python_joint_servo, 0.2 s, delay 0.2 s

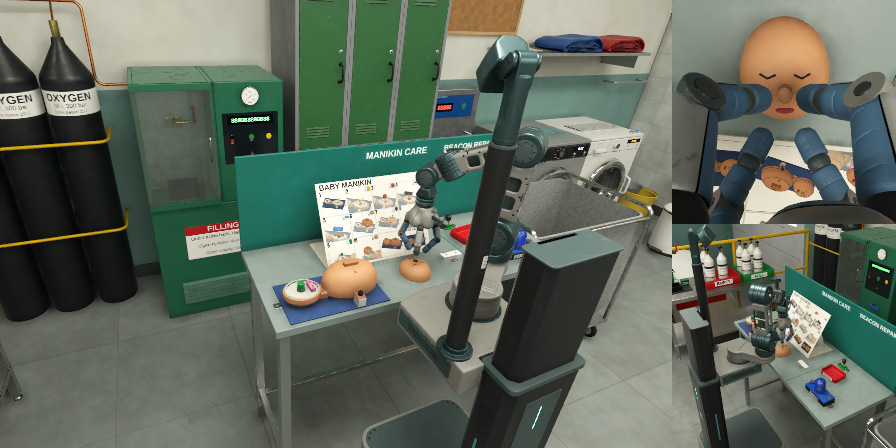R joints 55 -90 -12 138 0 53 -16, 349 -2 102, 1 0 -100, 63 77 1, 34, tips 0 -26 158, 27 0 157, 0 27 157, -26 0 157. Torso joints 588. Base. Camera -634 792 836, 79 -39 -47, -42 -91 5
arm.servo_j([0.960, -1.566, -0.206, 2.410, 0.001, 0.930, -0.281])
arm.gripper.move(0.034)
arm.move_thumb(0.000, -0.026, 0.158)
arm.move_index(0.027, 0.000, 0.157)
arm.move_middle(0.000, 0.027, 0.157)
arm.move_ring(-0.026, 0.000, 0.157)
torso.move(0.588)
base.move(0.000, 0.000, 0.000)

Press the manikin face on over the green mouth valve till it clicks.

arm.servo_j([0.947, -1.550, -0.150, 2.437, -0.005, 0.861, -0.279])
arm.gripper.move(0.019)
arm.move_thumb(0.000, -0.022, 0.155)
arm.move_index(0.020, 0.000, 0.155)
arm.move_middle(0.000, 0.020, 0.155)
arm.move_ring(-0.020, 0.000, 0.155)
